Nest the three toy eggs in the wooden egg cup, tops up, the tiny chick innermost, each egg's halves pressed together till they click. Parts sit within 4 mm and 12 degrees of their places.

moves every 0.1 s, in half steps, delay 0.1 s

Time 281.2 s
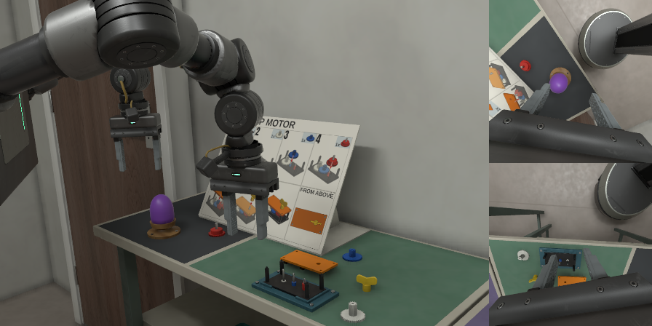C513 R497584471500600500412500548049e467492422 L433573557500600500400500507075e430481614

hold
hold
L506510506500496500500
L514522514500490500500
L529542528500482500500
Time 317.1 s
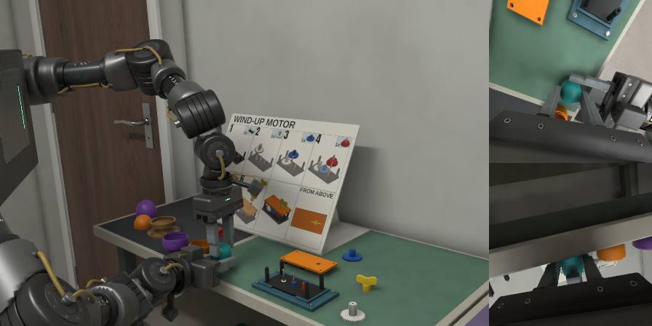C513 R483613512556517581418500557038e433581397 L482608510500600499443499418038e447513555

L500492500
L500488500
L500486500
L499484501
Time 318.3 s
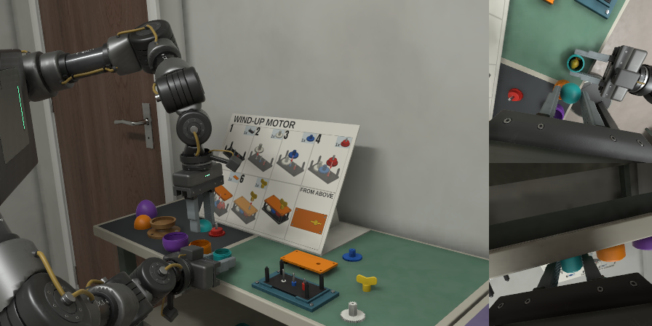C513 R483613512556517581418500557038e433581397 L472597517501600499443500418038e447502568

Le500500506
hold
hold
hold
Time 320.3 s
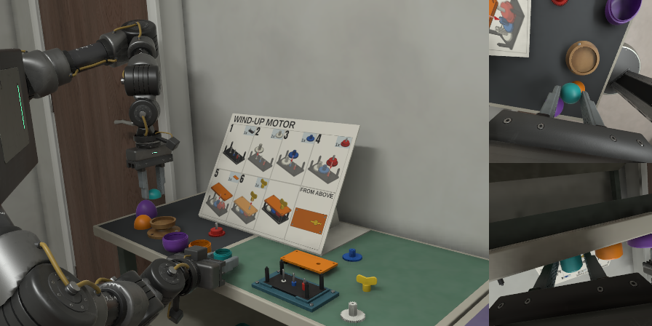C513 R483612512551517584415500552047e435577395 L433596581500600499427500431038e425498632

R503500497500540500500e468554536 L462500564501506501500e441500554
R501502496500540500500 L476500538
R501500499500542500500 L489500517
R501500499500542500500 L496500507
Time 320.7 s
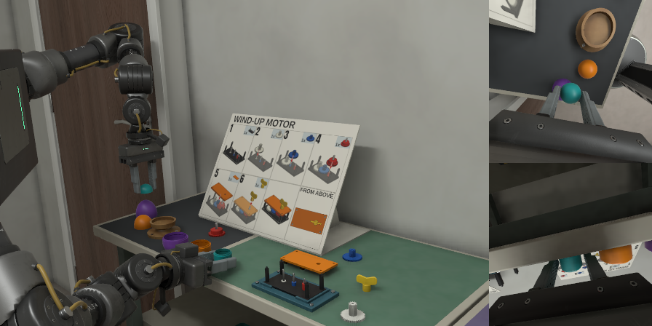C513 R483612512572517567432500573047e429588402 L426596593500600499425500434038e412498644

R500500497501540499500
R500500497501536499500
R500502497500524500500
hold
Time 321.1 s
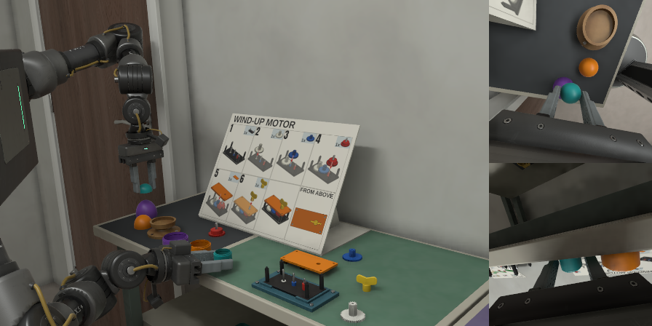C513 R483612511585517549450500587047e419600415 L426596593500600500425500434038e411499645

R501500499499504499500
R500500500499502499484
hold
hold
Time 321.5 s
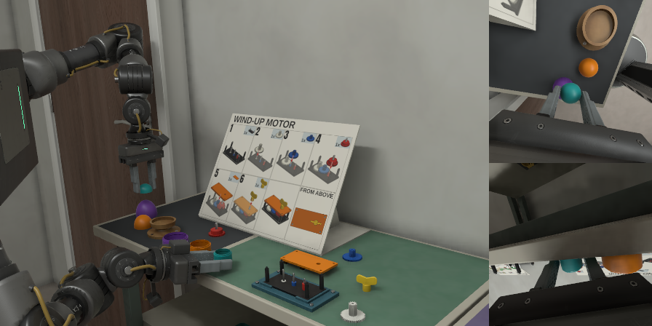C513 R483612511588517545454500589038e417602418 L426596593500600500425500434038e411499645

hold
hold
R500500500500500500492
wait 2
R500486500e510494498
R500474500
R501464507503500503500
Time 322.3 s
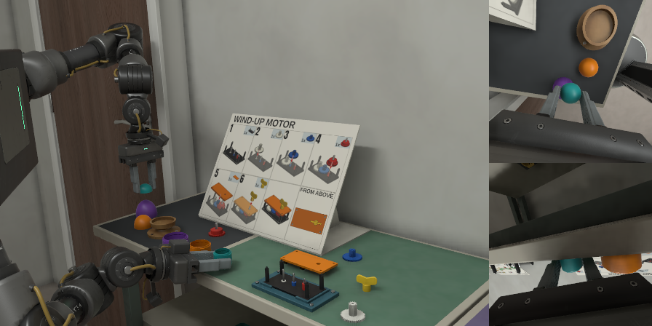C513 R483612511588517545454501589037e418602418 L426596593500600500425500434038e411499645

R502462516504500507500
R503470523509498517500
R502482524513498527500
R502488524517498534500
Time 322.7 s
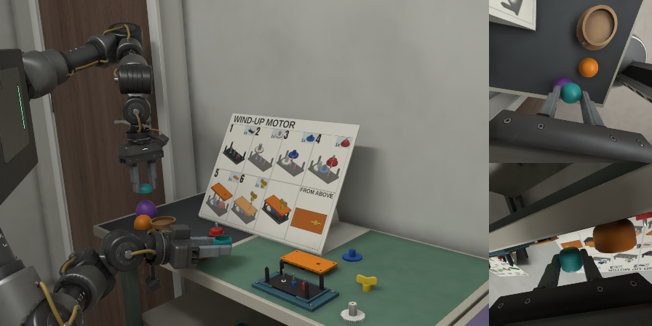C513 R484605514586521546454495589037e420601420 L426596593500600500425500434038e412499645

R502490524517496537500
R500492525517496537500
R500492525519496535500e552462484
R500492528519498535500
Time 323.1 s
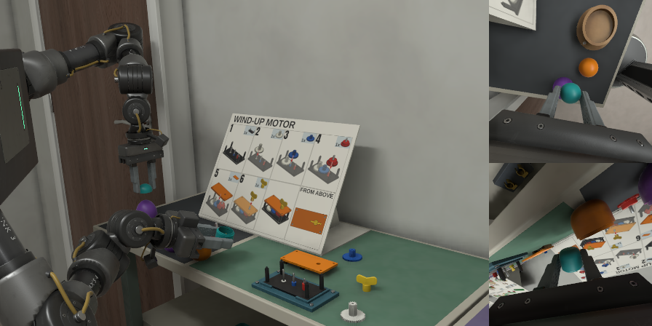C513 R484603519579535550456474586037e427598421 L426596593500600500425500434038e412499645

R502492527519498535500
R500494525519496535500
R499496527520496537500
R500502523517496537500e542462500
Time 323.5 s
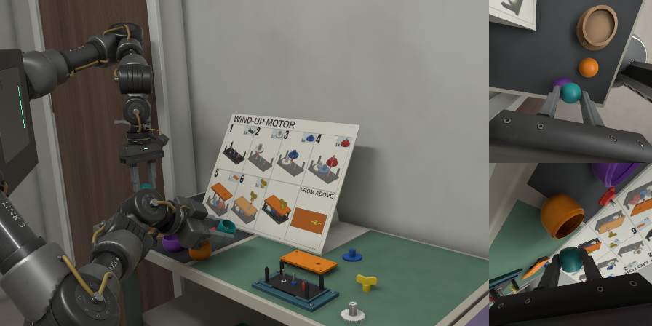C513 R484601524569545557464453581037e436590418 L426596593500600500425500434038e412499645

R500506523514498537500e540468511
R502512518513498538500e536470515
R500516514512500539500e533474515
R501518507515500539500
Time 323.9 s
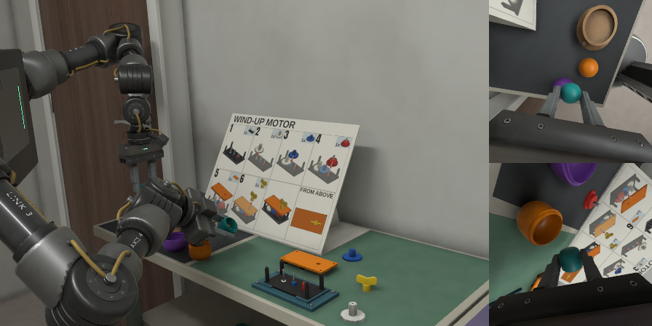C513 R485602529557553563476437574037e444584419 L426596593500600500425500434038e412499645

R500520503515500539500
R500520500517500537500
R500516500519502535500
R500516500522502532500
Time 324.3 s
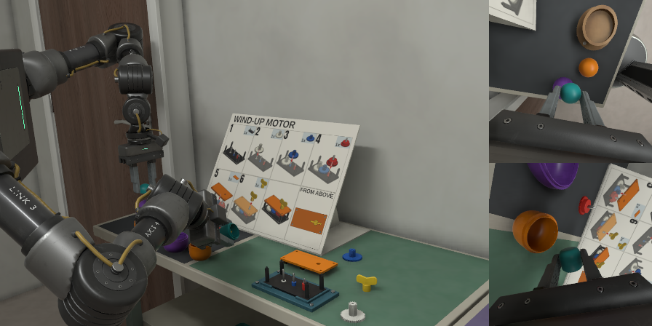C513 R485606530542559569495426567037e447581420 L426596593500600500425500434038e412499645

R501514499524502532500
R503514497522500532500
R504510499519500535500
R506506497517500534500
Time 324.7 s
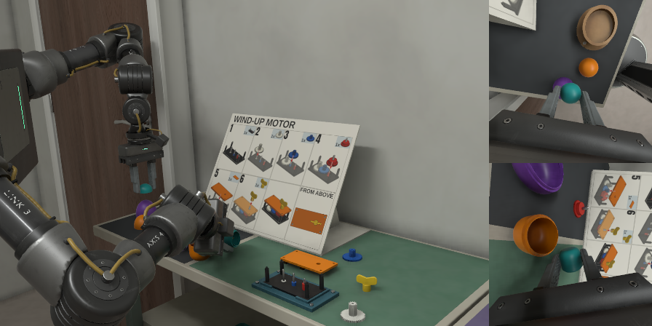C513 R485609530529556577513418555037e444583417 L426596593500600500425500434038e411499645

R506502497519500535500
R507500496517500534500
R506500497516500535500
R504498499517500534500
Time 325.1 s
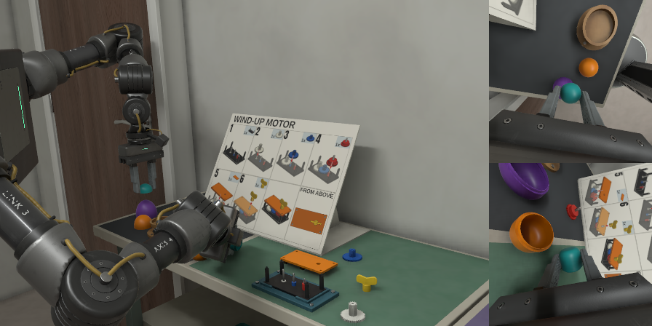C513 R486610529516552584533417545037e445583417 L426596593500600500425500434038e411499645

R504498499517500531500
R501500499512500520500
hold
hold
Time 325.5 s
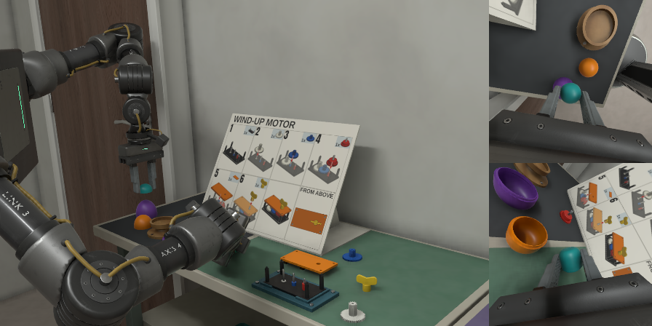C513 R487610529507545589549421537037e445583418 L426596593500600500425500434038e411499645

hold
R504498499503508511500
R506498497506516525500e493506496
R506498497509522531500
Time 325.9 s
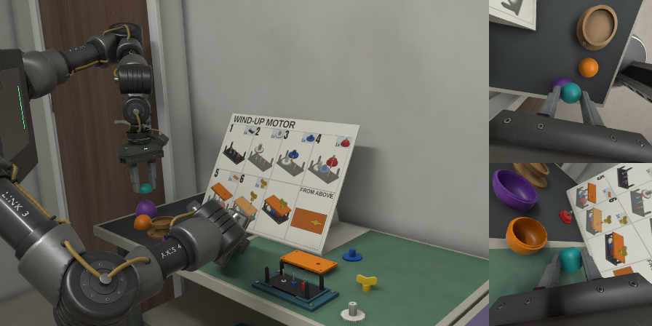C513 R487610529507544589553422535037e444583418 L426596593500600500425500434038e411499645

R506498497512522531500e466538514
R506498497514522531500e444564543
R506498497514522531500e431576567
R506500497516522530500e429570578
